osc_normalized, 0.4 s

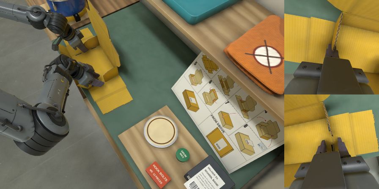R 401 -89 833, 53 -4 -84, -8 -100 0, 40. L 437 129 819, 34 -3 -94, -7 -100 0, 2. Base. Camera 264 -652 1638, 28 41 -87, 83 -56 -1

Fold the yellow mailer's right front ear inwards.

[0.174, -0.013, -0.059, 0.000, 0.000, 0.000, 0.43, 0.000, 0.000, 0.000, 0.000, 0.000, 0.000, 1.00, 0.000, 0.000, 0.000]
